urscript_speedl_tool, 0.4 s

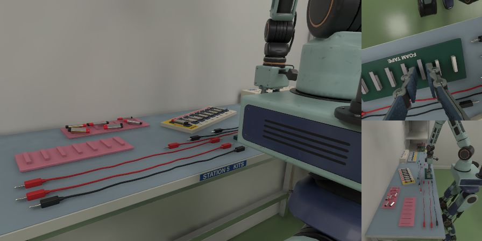R 277 237 826, 0 100 0, -81 0 -59, 20. Base. Camera 284, 1 27 96, 100 -4 0

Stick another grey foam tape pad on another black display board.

speedl(in_tool([0.000, 0.000, 0.016, 0.00, 0.00, 0.00]), a=5)
rq_move(218)
set_base([0.000, 0.000, 0.000])
